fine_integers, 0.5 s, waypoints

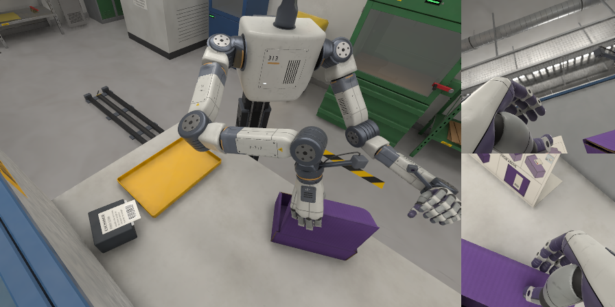R 628 -15 1106, -18 48 -86, 86 -34 -37, 28, tips 16 28 126, 21 71 125, 4 72 125, -13 74 122, -28 72 110. L 680 236 1146, 37 -91 -19, -26 10 -96, 27, tips 15 -26 124, 21 -68 125, 4 -68 126, -13 -69 122, -27 -71 109. Base. Camera 889 -336 1663, -65 15 -74, 14 99 8
62796,-1497,110563,-22094,-13905,-1385,2835,1576,2783,12638,2109,7058,12520,445,7178,12491,-1267,7352,12176,-2775,7188,10955,68017,23608,114646,-6791,22370,-19148,2734,1512,-2571,12398,2138,-6806,12524,426,-6804,12557,-1264,-6861,12177,-2711,-7057,10910,0,0,0

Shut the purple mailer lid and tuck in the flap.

58600,276,108456,-23689,-15987,-4242,1208,1604,3554,12468,2111,7042,12518,445,7019,12442,-1258,7351,12142,-2783,7249,10955,68131,23634,114569,-6808,22373,-19145,2722,1567,-2539,12380,2214,-6737,12565,418,-6844,12530,-1266,-6848,12175,-2743,-7119,10894,4,4,0
